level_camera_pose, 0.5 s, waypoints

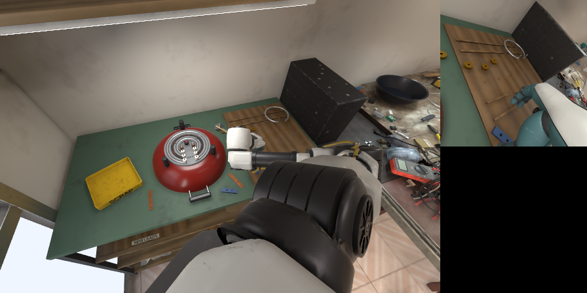R 122 627 475, 4 100 1, 65 -4 76, 70, tips 15 5 124, 23 89 126, 6 91 126, -10 40 66, -21 39 60. Base. Head -51 51. Camera 732, 0 78 63, 100 0 0
R530657369504600501565496576070t500500500i500500500m500500500r500500500l500500500 B500500500 E500500

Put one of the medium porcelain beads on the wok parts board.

R511640383512599506532491594029t500521500i500480500m500476500r500500499
